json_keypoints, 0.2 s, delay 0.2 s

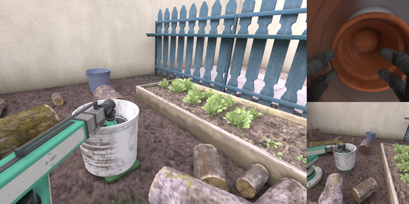R 509 402 202, 0 1 -100, -24 97 1, 66, tips 18 -41 147, 18 41 147, -18 41 147, -18 -41 146. Camera 222 -512 849, 51 77 -38, 84 -55 1
{"arm": {"points": [509.2, 401.0, 321.5, 519.3, 360.4, 201.1, 498.4, 443.9, 202.0], "thumb": [18.3, -41.0, 146.5], "index": [18.4, 41.1, 146.8], "middle": [-18.4, 41.1, 146.8], "ring": [-18.4, -40.8, 146.5]}}

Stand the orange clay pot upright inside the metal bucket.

{"arm": {"points": [509.2, 401.0, 340.0, 519.2, 360.5, 219.6, 498.4, 443.8, 220.4], "thumb": [18.3, -41.1, 146.9], "index": [18.4, 40.7, 146.8], "middle": [-18.4, 40.6, 146.8], "ring": [-18.4, -40.7, 146.6]}}
